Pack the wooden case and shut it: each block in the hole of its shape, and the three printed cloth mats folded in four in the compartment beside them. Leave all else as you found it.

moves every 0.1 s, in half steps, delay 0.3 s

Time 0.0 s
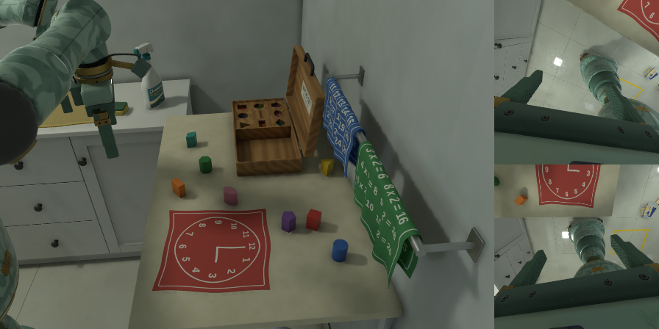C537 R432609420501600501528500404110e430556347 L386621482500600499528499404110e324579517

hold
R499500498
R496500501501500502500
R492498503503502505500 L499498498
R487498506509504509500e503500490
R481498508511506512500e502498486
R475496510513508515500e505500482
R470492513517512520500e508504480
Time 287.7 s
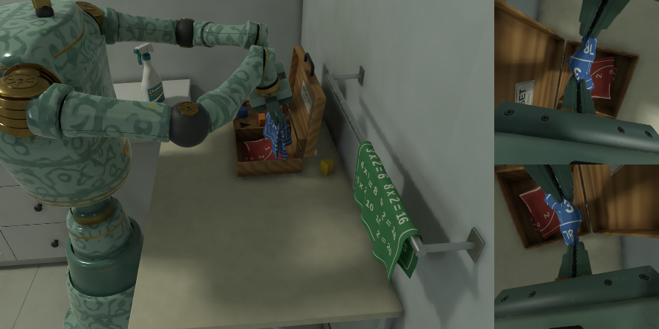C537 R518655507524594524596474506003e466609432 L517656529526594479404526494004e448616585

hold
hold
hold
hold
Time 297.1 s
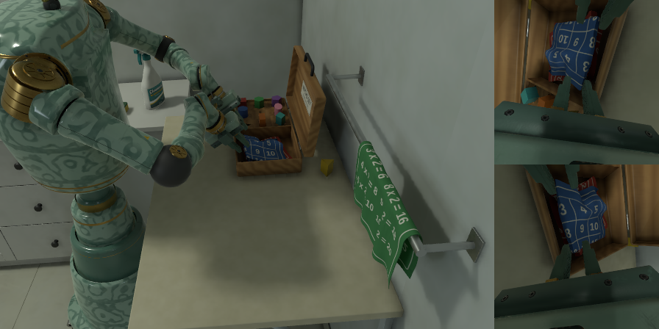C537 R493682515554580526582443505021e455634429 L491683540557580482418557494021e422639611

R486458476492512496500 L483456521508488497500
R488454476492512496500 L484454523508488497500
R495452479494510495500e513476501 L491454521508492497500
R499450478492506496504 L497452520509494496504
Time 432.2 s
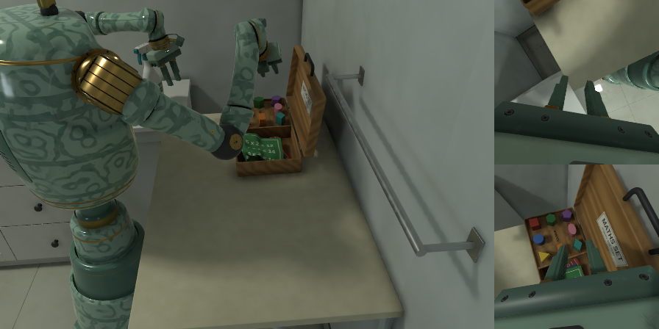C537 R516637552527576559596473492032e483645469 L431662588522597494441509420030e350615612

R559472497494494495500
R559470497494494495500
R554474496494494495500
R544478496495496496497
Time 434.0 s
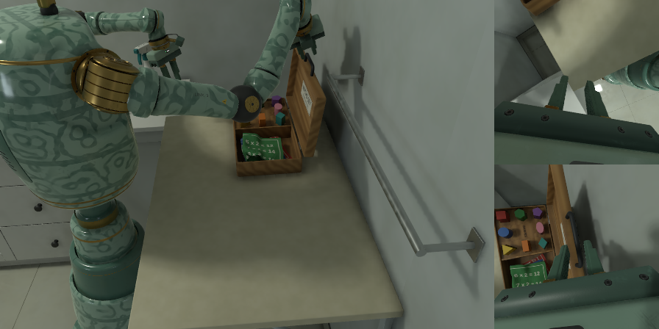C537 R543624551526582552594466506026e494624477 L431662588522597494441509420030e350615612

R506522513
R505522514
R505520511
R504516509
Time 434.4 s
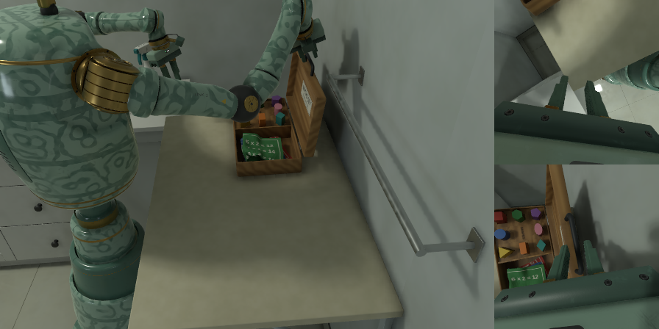C537 R545628553526582552594466506026e493624478 L431662588522597494441509420030e350615612

R503510508
R501506504
hold
hold
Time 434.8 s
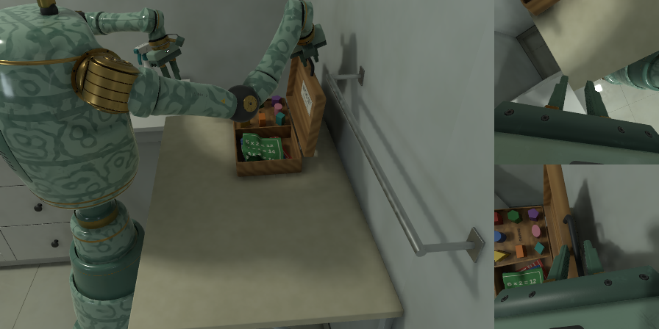C537 R546633556526582552594466506026e493625479 L431662588522597494441509420030e350615612

hold
R502498499500500500496
hold
R499498498500500500496
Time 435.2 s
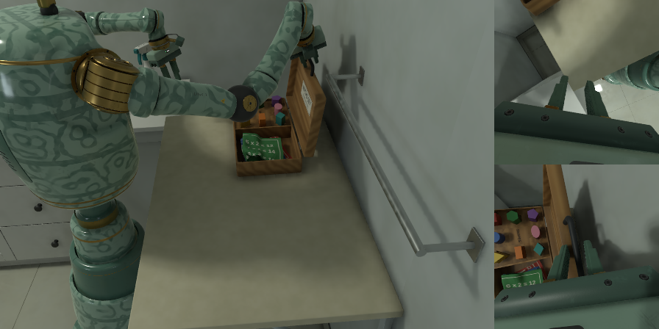C537 R546634557526582552594466506026e492625479 L431662588522597494441509420030e350615612

hold
R499500498500500500496
hold
R500500500500500500496
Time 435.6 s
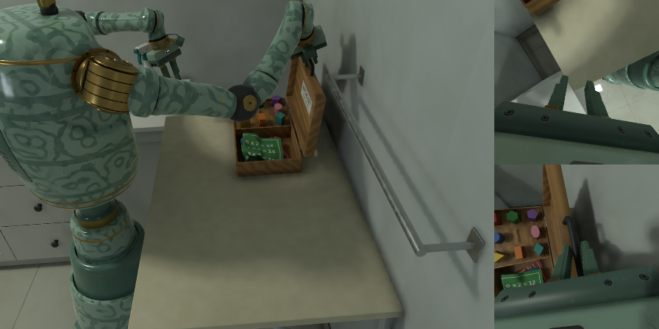C537 R546633557526582552594466506018e493625479 L431662588522597494441509420030e350615612

hold
R500498500502500499497
hold
hold
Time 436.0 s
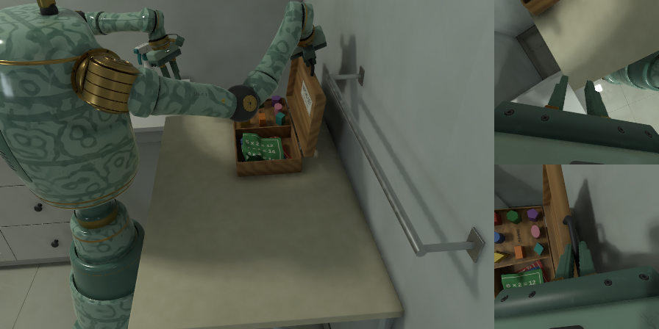C537 R546634557526582552594466506010e492625479 L431662588522597494441509420030e350615612

hold
R494498499499498498500
R487496499
R477496499499500496500
R469494497501500494500
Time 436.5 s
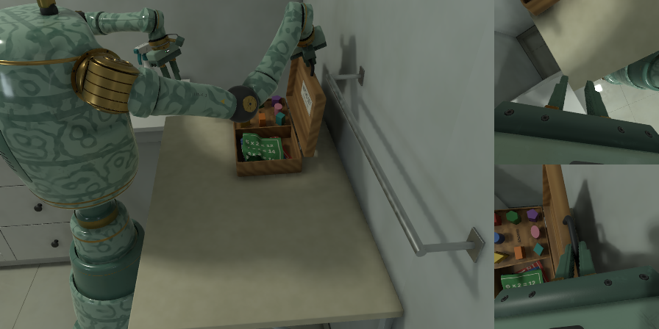C537 R546634557526581552594466506010e492625479 L431662588522597494441509420030e350615612

R462496498500498493500
R456496497500498493500
R453498496500498493500
R454500498500498493500
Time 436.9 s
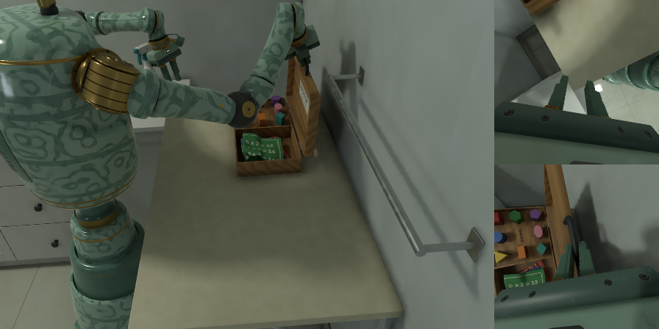C537 R541633556530580552592462506010e491629478 L431662588522597494441509420030e350615612

R454502498500498493500e483528497
R454504498500498493500
R459504497500498493500
R466504497499498496500
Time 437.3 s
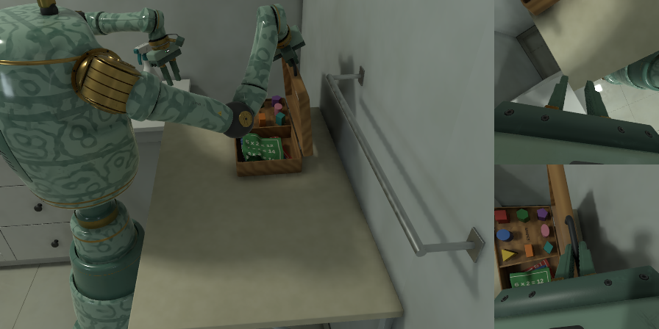C537 R532633556535578552590456506010e489634475 L431662588522597494441508420030e350615612

R476504497500498497500
R484502499499500498500
R492500499
hold
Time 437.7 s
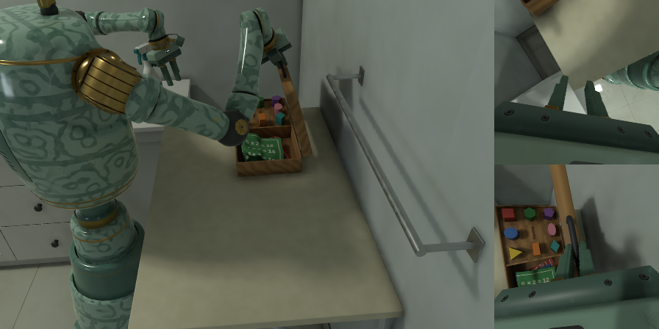C537 R524634555539575553587451506010e486640474 L431662588522597494441509420030e350615612

R497498500500498500500
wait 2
R494500499
R486502498500500497500
R474506498501500494500
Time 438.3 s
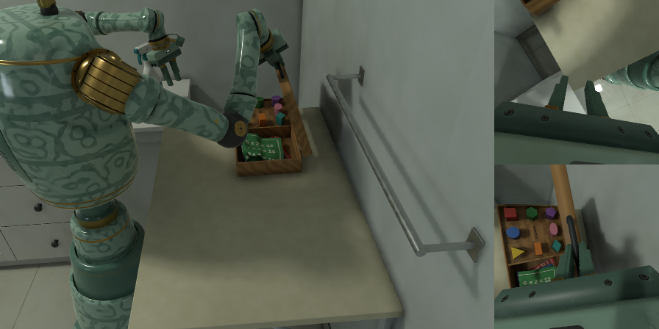C537 R522634555539575553587451506010e485641474 L431662588522597494441509420030e350615612

R464510498500498493500
R456516497500498493500
R452518497499500491500
R452522497500500490500
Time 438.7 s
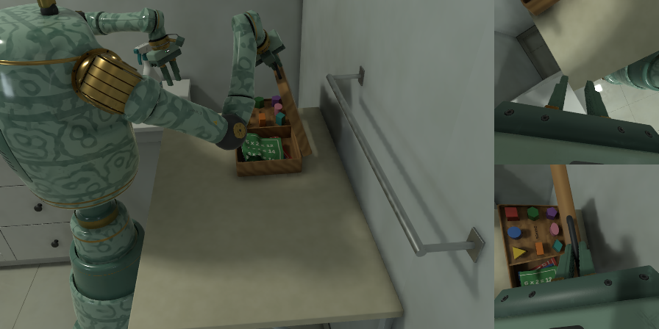C537 R519635555541574553586449505010e484643473 L431662588522597494441509420030e350615612

R452524497500498490500
R453528496500498490500
R453530496500498490500
R456532497499500491500
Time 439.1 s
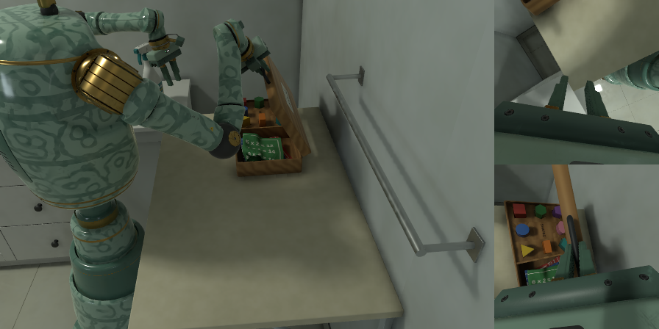C537 R510639554547571553582442505010e480648471 L431662588522597494441508420030e350615612

R459532497499500491500
R461534496500498490500
R462536498500498490500
R463538496499500491500
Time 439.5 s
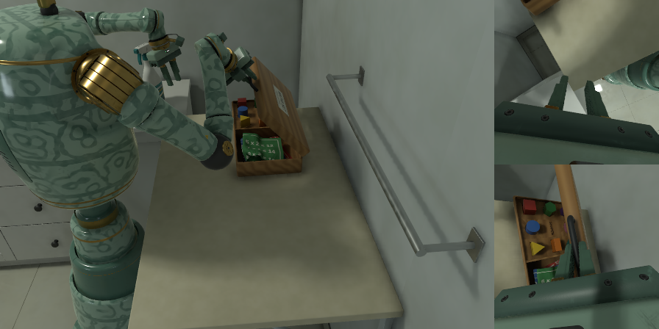C537 R500645554552566554577436505010e475654467 L431662588522597494441509420030e350615612

R466540497499500491500
R468542496499498491500
R471544496500498490500
R473546497500500490500
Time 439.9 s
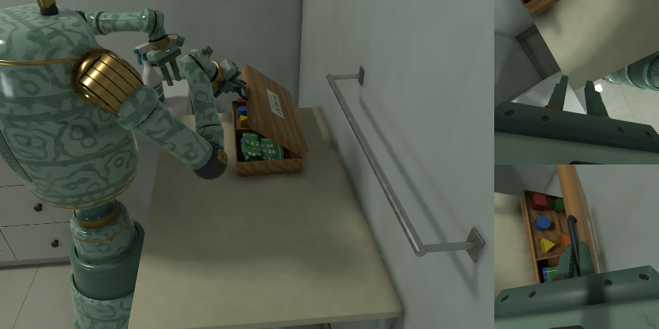C537 R491653553557562554571430505010e471658463 L431662588522597494441509420030e350615612

R473546497499500491500
R478546496499500491500
R479548498500500490500
R483546497500500490500e498502487
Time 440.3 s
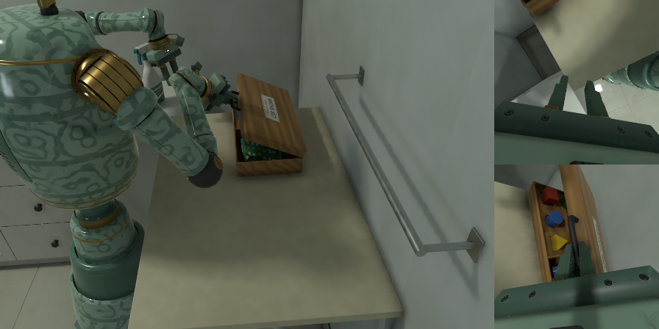C537 R485663553562557555565425504010e468661458 L431662588522597494441509420030e350615612

R486542498499500491500
R488538496498500494500
R490532497499500496500
R493524497499500496500
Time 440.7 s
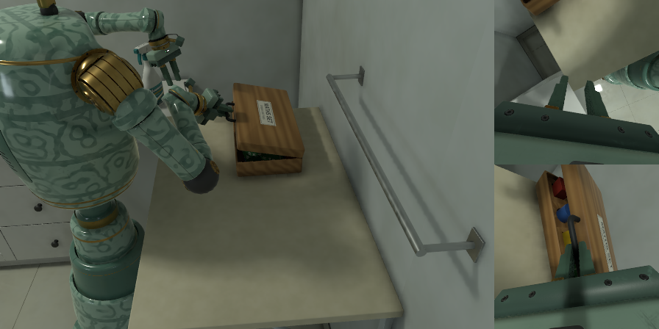C537 R481674552566551555559420504010e466662455 L431662588522597494441509420030e350615612

R493518497
R495514496499500498500
R495512496499500498500
R496510498
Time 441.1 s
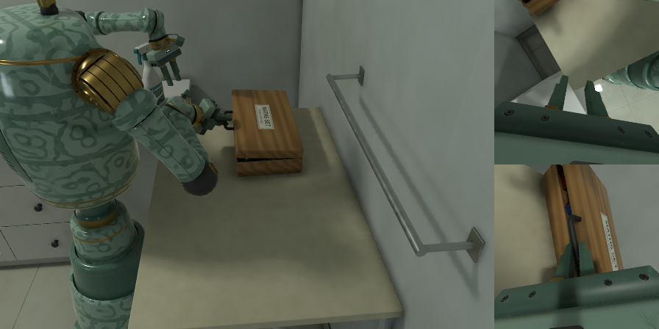C537 R479681552569548555555417504010e465663454 L431662588522597494441509420030e350615612

R496508498499500498500
R496508498
R496506498500500500500
R496504498
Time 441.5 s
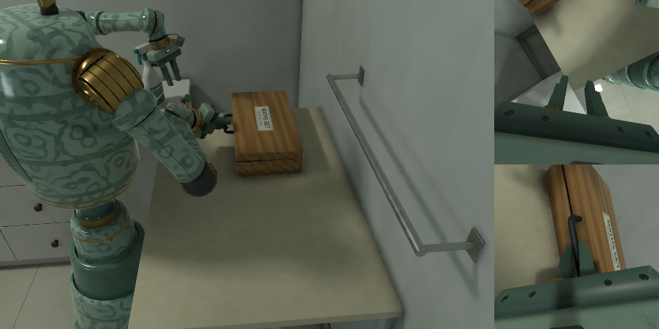C537 R479684552569547555554416504010e465663453 L431662588522597494441509420030e350615612

R496506498
hold
hold
R496504498498500501514
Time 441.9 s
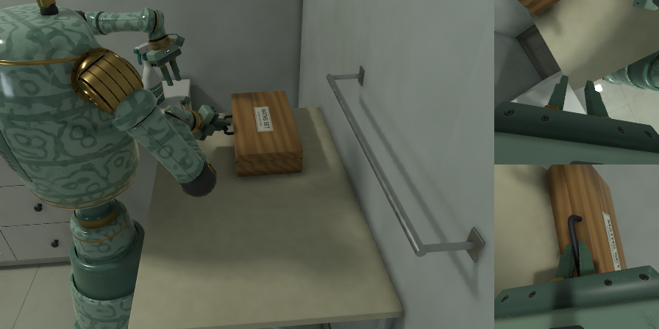C537 R479685552570545555552415504010e464663453 L431662588522597494441509420030e350615612

R499502498
R499500498
hold
hold
hold
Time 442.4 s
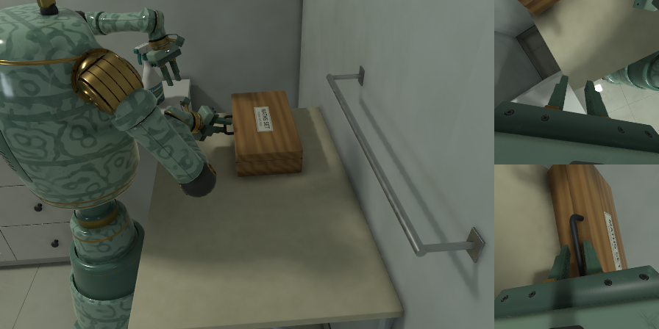C537 R479686552570546555553415504024e464664453 L431662588522597494441509420030e350615612

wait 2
R496498498
R492494496500500500503
R488490489
R482488485500500500504
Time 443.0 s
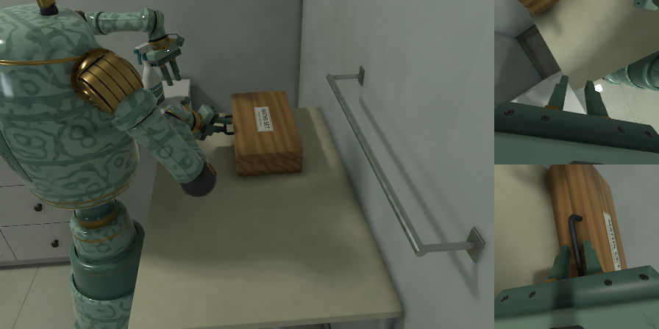C537 R479685552570546555553415504024e464663453 L431662588522597494441509420030e350615612

R479482481501500502500e495504489
R478474476502500506509e495504486
R482464474501500512500e493504483
R483454473499500516514e491504484
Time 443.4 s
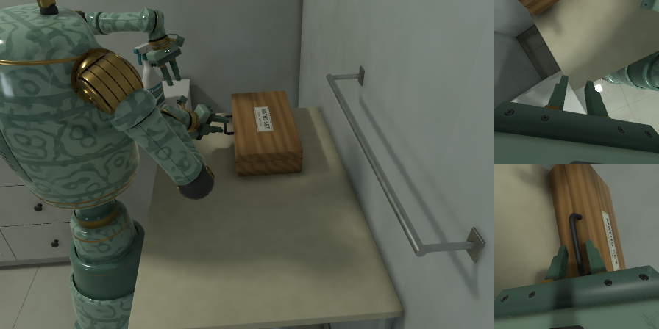C537 R476683550570546555553415504031e463664452 L431662588522597494441509420030e350615612

R485446469499498520500
R487440468500498524513
R489438466500500527500
R487440468500500527510
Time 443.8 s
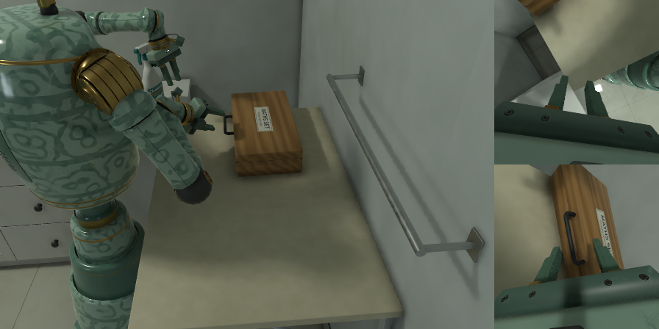C537 R471674544564553556561421504054e462665448 L431662588522597494441509420030e350615612

R489444471499500523500
R492452474499500520503
R493466483500500514500
R496478491500500507500
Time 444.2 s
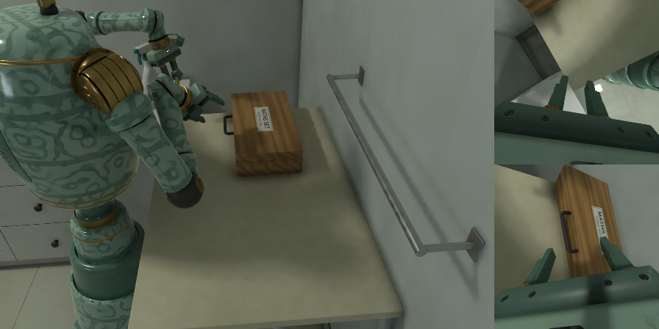C537 R469661536552565556576435505077e456668448 L431662588522597494441509420030e350615612

R499490496501500504500
hold
hold
hold
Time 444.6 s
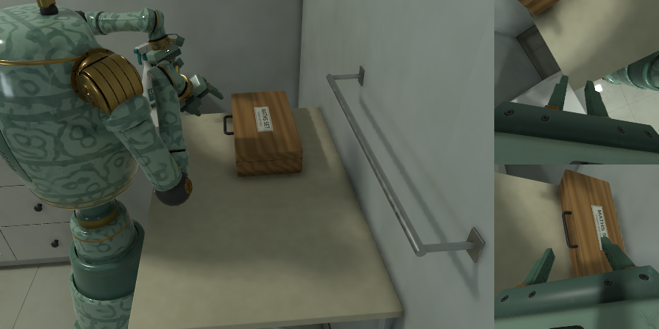C537 R468655533545569556581442506080e448670453 L431662588522597494441509420030e350615612

hold
hold
hold
hold
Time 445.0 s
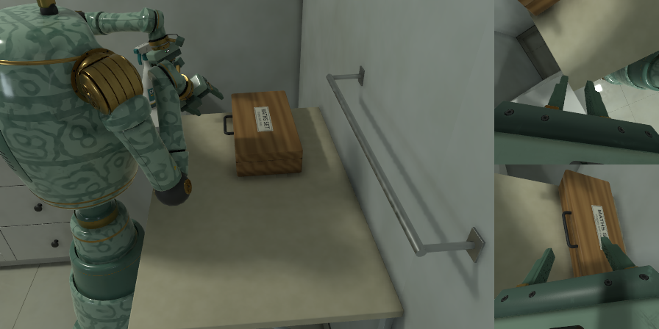C537 R468655533545569556582443506080e448670453 L431662588522597494441509420030e350615612

hold
hold
hold
hold
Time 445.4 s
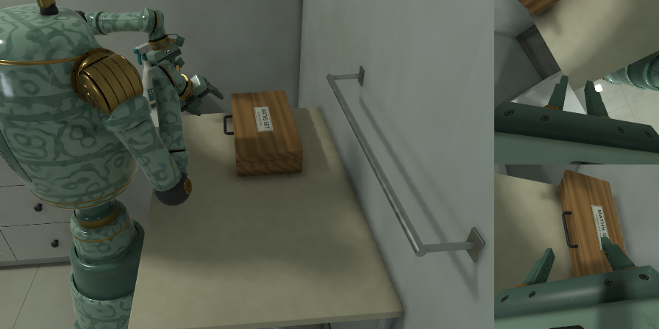C537 R468655533545569556582443506080e448670453 L431662588522597494441509420030e350615612

done
